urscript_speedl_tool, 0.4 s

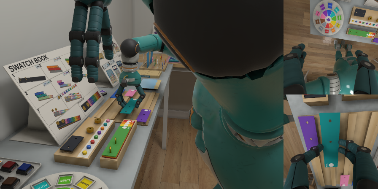R -46 379 868, 0 100 1, -98 0 21, 36, tips 0 -27 145, 12 27 146, -12 26 146. L -73 85 382, 0 100 0, 10 0 100, 126, tips 0 75 145, 12 -74 147, -12 -74 147. Base. Camera 431, 0 36 93, 100 0 0

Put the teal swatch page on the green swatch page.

speedl(in_tool([0.145, -0.012, -0.065, 0.00, 0.00, -0.02]), a=5) # right
rq_move(211) # right
set_thumb([0.000, 0.000, 0.000]) # right
set_index([0.000, 0.000, 0.000]) # right
set_middle([0.000, 0.000, 0.000]) # right
speedl(in_tool([0.000, 0.000, 0.000, 0.00, 0.00, 0.00]), a=5) # left
rq_move(0) # left
set_thumb([0.000, 0.000, 0.000]) # left
set_index([0.000, 0.000, 0.000]) # left
set_middle([0.000, 0.000, 0.000]) # left
set_base([0.000, 0.000, 0.000])
